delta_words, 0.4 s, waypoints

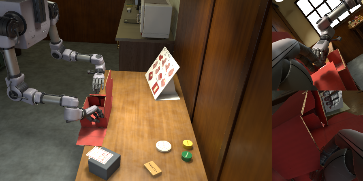R -179 929 1288, 62 77 16, 16 -32 93, 0, tips 15 38 123, 21 50 124, 5 52 124, -12 56 121, -28 49 109. L -233 880 1554, 1 79 -62, -3 62 79, 56, tips 15 -11 125, 24 -82 126, 5 -83 125, -14 -83 122, -35 -82 109. Base. Camera 1763, 2 49 87, 100 -5 0

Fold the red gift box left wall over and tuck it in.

R left 1 down 2 ccw 1t505522491i498480489m500493496r500498499l500500500 L left 2 down 19 near 5 tipnear 12 ccw 1 tipright 1 open 1t500500500i500500500r500498500l500501500 B501501500
